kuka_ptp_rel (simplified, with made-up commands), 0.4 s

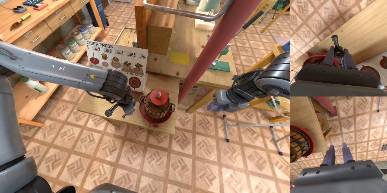R joints 135 43 -131 112 -72 27 -28, 458 -268 204, 0 0 -100, -1 -100 0, 26. L joints 119 32 -121 127 -64 11 134, 380 151 105, 0 0 -100, 71 70 0, 30. Torso joints 552. Base. Camera 222 15 645, 45 11 -89, 24 -97 0

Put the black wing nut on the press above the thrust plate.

R: PTP_REL {A1 -0.11, A2 0.00, A3 -0.01, A4 0.03, A5 0.09, A6 -0.11, A7 0.06}
L: PTP_REL {A1 9.20, A2 -1.94, A3 7.17, A4 -3.72, A5 -5.40, A6 14.24, A7 1.14}
L: GRIP(0.0)
SET_torso({t1 0.9})
